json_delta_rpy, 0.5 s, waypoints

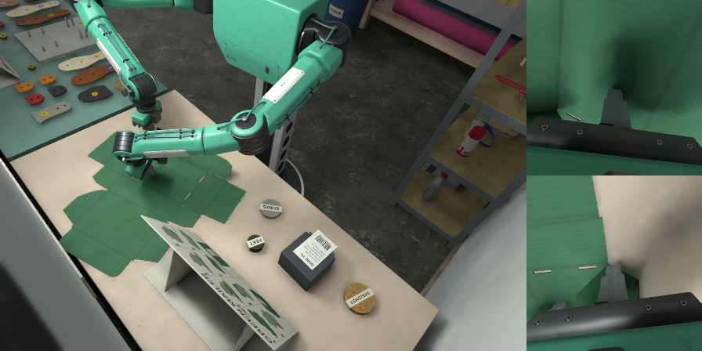R 453 -203 53, 0 -1 -100, -98 -20 0, 0. L 562 -98 16, -36 -5 -93, 91 19 -36, 0. Base. Camera 1066 579 987, -58 -28 -76, -55 83 11

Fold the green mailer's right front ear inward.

{"right": {"position": {"x": 87.1, "y": -22.5, "z": -9.5}, "rotation": {"roll": 0.2, "pitch": 0.3, "yaw": -13.4}, "grip": 0.36}, "left": {"position": {"x": -3.2, "y": -5.1, "z": -6.1}, "rotation": {"roll": -0.9, "pitch": 0.2, "yaw": -0.1}}}
